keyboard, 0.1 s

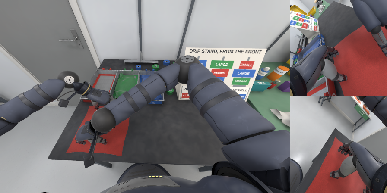R -224 468 131, 0 100 0, -100 0 6, 78, tips 15 0 125, 21 93 125, 4 93 125, -13 94 122, -28 95 107. L -212 468 300, -1 100 1, -100 -1 6, 78, tips 15 0 125, 21 -93 125, 4 -93 126, -13 -94 122, -28 -95 107. Base. Head -8 50. Camera 505, 0 77 64, 100 0 0

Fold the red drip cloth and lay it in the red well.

R> f5 L> f6 w1 x1
